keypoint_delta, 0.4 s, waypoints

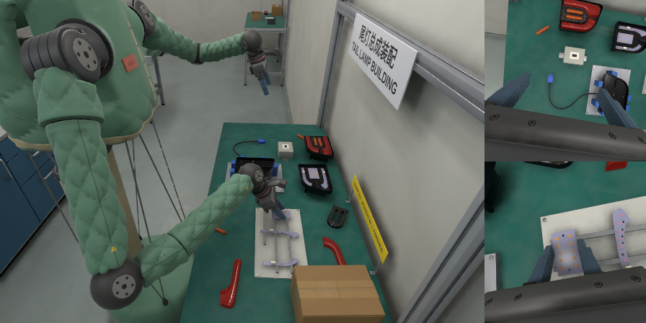R 147 789 773, 57 82 -1, -1 0 -100, 39. L 112 494 1258, 35 93 -5, -14 0 -99, 110. Base. Camera 1616, 0 58 81, 100 0 0

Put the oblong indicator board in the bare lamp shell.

R491447520499499462500499538 L500500500 B500500500
